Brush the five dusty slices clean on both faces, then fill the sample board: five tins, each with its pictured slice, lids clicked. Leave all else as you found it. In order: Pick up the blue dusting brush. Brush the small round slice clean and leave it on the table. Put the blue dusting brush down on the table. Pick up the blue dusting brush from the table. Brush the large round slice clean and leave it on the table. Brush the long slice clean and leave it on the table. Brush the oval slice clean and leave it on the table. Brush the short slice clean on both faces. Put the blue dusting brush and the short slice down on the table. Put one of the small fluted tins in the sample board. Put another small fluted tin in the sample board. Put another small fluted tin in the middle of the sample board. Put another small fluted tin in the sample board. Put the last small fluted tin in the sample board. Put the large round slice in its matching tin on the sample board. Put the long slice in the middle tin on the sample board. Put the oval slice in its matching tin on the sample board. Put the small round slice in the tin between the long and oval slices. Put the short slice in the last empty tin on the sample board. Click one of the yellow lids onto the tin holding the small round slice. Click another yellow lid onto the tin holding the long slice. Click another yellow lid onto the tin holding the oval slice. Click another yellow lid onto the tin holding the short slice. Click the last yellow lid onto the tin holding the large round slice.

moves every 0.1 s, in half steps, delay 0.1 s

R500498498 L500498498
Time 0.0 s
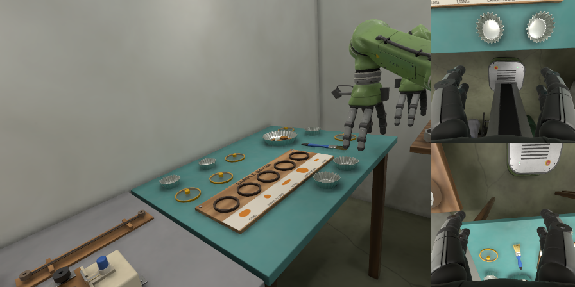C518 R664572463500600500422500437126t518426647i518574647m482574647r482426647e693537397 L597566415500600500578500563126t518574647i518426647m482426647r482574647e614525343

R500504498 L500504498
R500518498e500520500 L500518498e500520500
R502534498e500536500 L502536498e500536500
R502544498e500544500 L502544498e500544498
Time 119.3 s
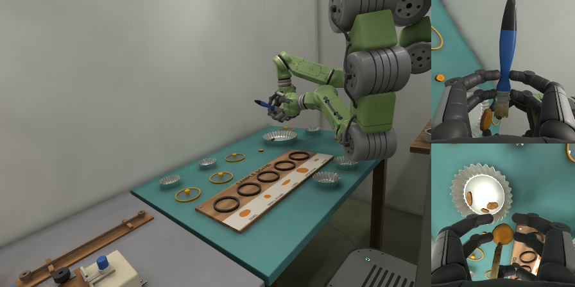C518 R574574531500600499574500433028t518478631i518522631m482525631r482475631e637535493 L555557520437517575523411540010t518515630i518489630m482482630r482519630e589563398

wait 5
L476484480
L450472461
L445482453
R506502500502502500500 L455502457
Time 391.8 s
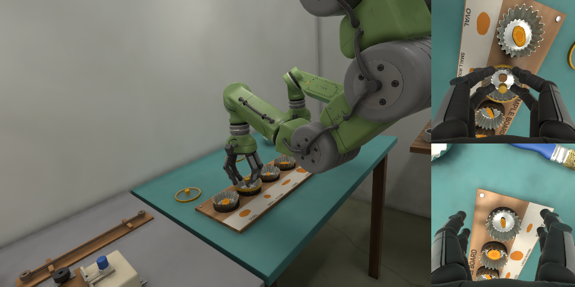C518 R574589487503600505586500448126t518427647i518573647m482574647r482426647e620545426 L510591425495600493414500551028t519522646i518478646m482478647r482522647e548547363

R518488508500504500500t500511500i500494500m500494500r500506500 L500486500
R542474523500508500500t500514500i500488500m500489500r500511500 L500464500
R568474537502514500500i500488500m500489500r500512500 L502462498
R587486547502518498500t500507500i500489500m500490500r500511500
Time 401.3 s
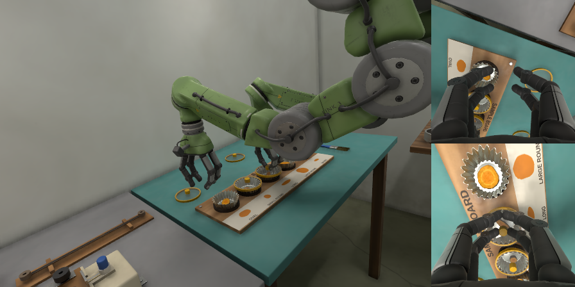C518 R537591449508600504548500412000t518492644i518506643m482514646r482486646e604548424 L480581413500600500414500551034t519525646i518475646m482475647r482525647e537539365

R504526498
R504532498
R504532498
R506526498r500511497
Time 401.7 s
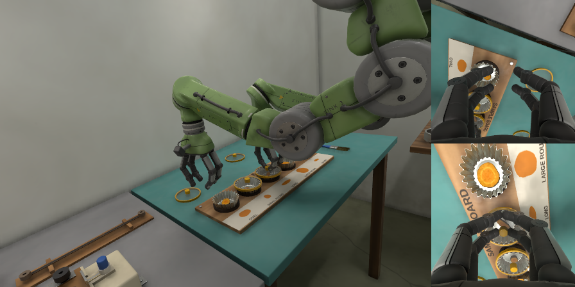C518 R537592449505600504548501412000t518492644i518506643m482514644r482486644e604550424 L480581413499600500414499551034t519525646i518475646m482475647r482525647e537539365

R506506498 L498500502
R506486498
R504482498
R502482498
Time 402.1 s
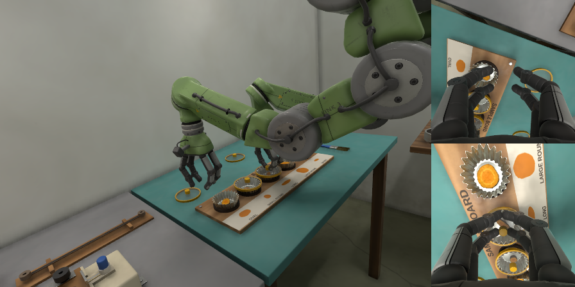C518 R537591449507600504548500412000t518492644i518506643m482514645r482486645e604549424 L479581413500600500414500551034t519525646i518475646m482475647r482525647e537539365

Re504478498
hold
Re504488498
hold
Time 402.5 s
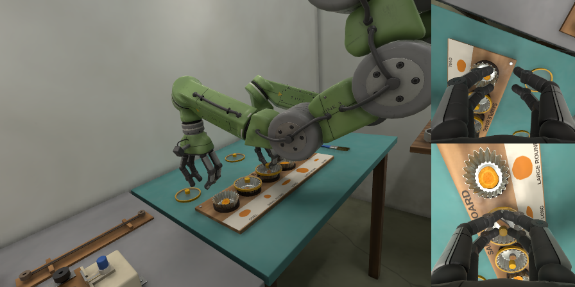C518 R537589449508600504548500412000t518492644i518506643m482514646r482486645e604547424 L480581413500600500414500551034t519525646i518475646m482475647r482525647e537539365

hold
R502498500
hold
hold
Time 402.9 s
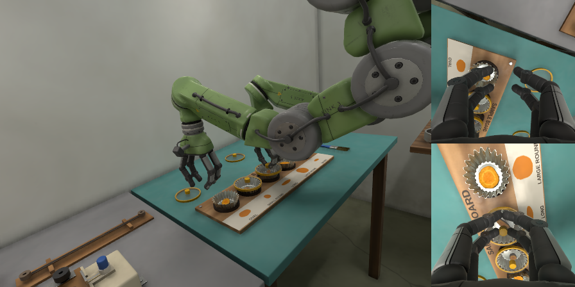C518 R537589449508600504548500412000t518492644i518506643m482514646r482486645e604546424 L480581413500600500414500551034t519525646i518475646m482475647r482525647e537539365

hold
R502506500
R502512500
hold
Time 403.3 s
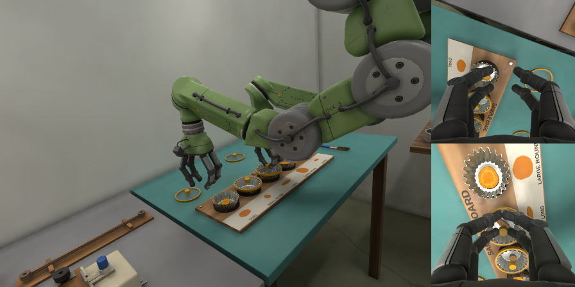C518 R537590449508600504548500412000t518492644i518506643m482514646r482486645e604546424 L480581413500600500414500551034t519525646i518475646m482475647r482525647e537539365

hold
hold
Ri500499500m500489496r500511496
Rt500496501i500504501m500495498r500505498
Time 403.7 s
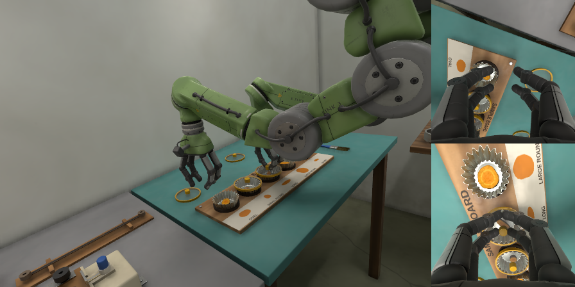C518 R537591449508600504548500412000t518492644i518506643m482514646r482486645e604547424 L480581413500600500414500551034t519525646i518475646m482475647r482525647e537539365

Rt500490502i500512503m500503500r500497500
Rt500487503i500515504m500508501r500493501
Rm500508501r500493501
Ri500507501r500494501
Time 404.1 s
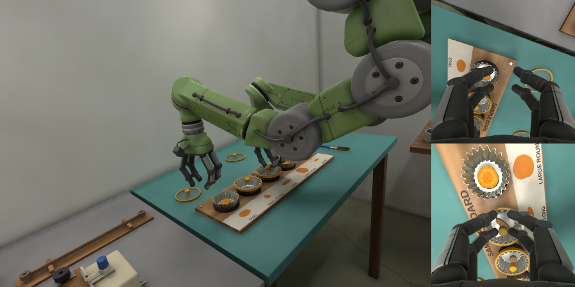C518 R537591449508600504548500412020t518481646i518517646m482518646r482481646e604547424 L480581413500600500414500551034t519525646i518475646m482475647r482525647e537539365

Rm500502500r500497500
Rr500499500
hold
hold
R502478500 L476506530496500502500
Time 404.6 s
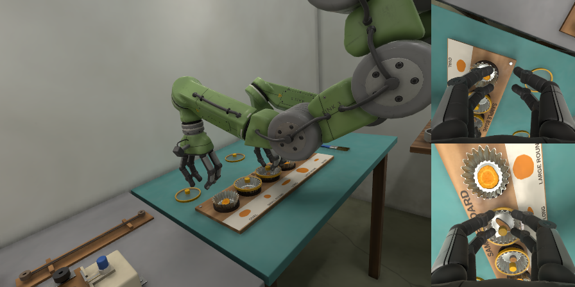C518 R537591449508600504548500412027t518478647i518522646m482522646r482478646e604547424 L480581413500600500414500551034t519525646i518475646m482475647r482525647e537539365

R502458500 L449514559494500502500
R500466500 L437516575494500504500
L437518575494500504500
L439516571494500506500
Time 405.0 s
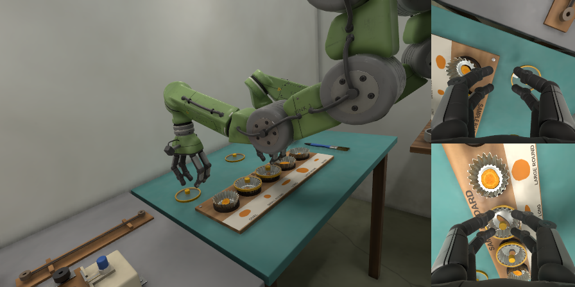C518 R537585449508600504548500412028t518478647i518522646m482522646r482478646e603544424 L469584424499600495414501551034t519525646i518475646m482475647r482525647e528537374

L447512565496502506500
L465506544
L486502520
Re504488498 L498500506
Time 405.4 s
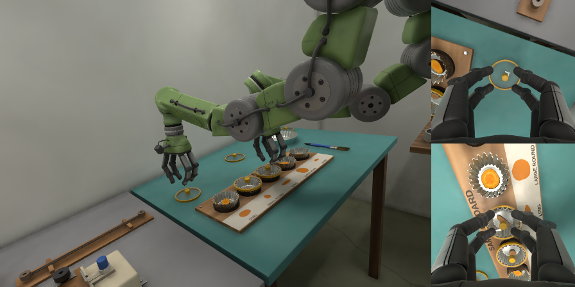C518 R537585449508600504548500412028t518478647i518522646m482522646r482478646e604544424 L460587436497600492415501552034t519525646i518475646m482475647r482525647e517533387

hold
hold
hold
Rt500497500i500503500m500503500r500498500 L500534498498498502500
